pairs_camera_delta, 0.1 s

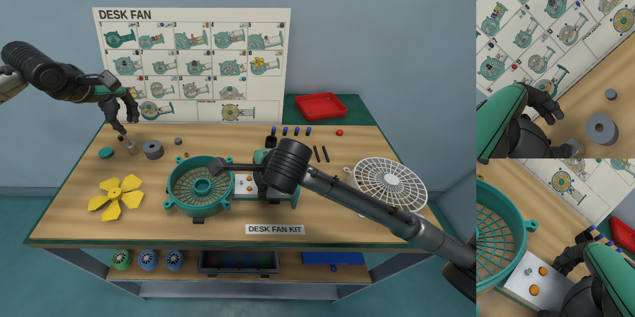R 53 61 516, -1 66 75, 1 -75 66, 51, tips 15 13 124, 23 79 125, 6 79 125, -10 42 56, -22 42 51. L -282 -89 543, 1 66 75, -15 74 -65, 34, tips 15 -22 125, 24 -71 126, 6 -71 125, -10 -40 66, -22 -39 60. Base. Head 0 40. Camera 469, 0 -66 -75

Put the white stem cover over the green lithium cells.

R: position x=+2 y=+1 z=+1 rotation rx=-0.7 ry=+0.3 rz=-0.3 grip=-15 thumb thumb_x=+3 thumb_y=+34 thumb_z=-8 index index_x=-1 index_y=-16 index_z=-2 middle middle_x=+0 middle_y=-16 middle_z=-3 ring ring_x=+0 ring_y=+0 ring_z=+0 little little_x=+0 little_y=+0 little_z=+0 | L: position x=+0 y=-1 z=+2 rotation rx=-0.1 ry=+0.0 rz=+0.0 grip=+1 thumb thumb_x=+0 thumb_y=+0 thumb_z=+0 index index_x=+0 index_y=+0 index_z=+0 middle middle_x=+0 middle_y=+0 middle_z=+0 ring ring_x=+0 ring_y=+0 ring_z=+0 little little_x=+0 little_y=+0 little_z=+0 | base forward=+0 left=+0 turn_left=+0.0
